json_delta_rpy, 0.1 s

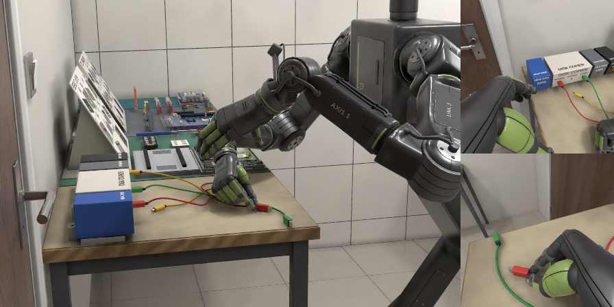R 390 30 14, -52 38 -76, 59 81 0, 0, tips 16 38 125, 16 53 126, 6 45 63, -10 42 56, -22 41 51. L 466 188 202, 1 -58 -82, -100 -2 0, 96, tips 15 12 123, 21 -106 124, 4 -106 125, -13 -107 122, -28 -104 102. Base. Camera 688 1448 515, -17 -95 -25, -98 18 -2

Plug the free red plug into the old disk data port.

{"right": {"position": {"x": 0.1, "y": -0.1, "z": 4.3}, "thumb": {"thumb_x": -0.6, "thumb_y": -4.5, "thumb_z": 2.2}, "index": {"index_x": -1.2, "index_y": 4.5, "index_z": 2.4}, "little": {"little_x": -0.5, "little_y": 1.4, "little_z": -1.3}}}
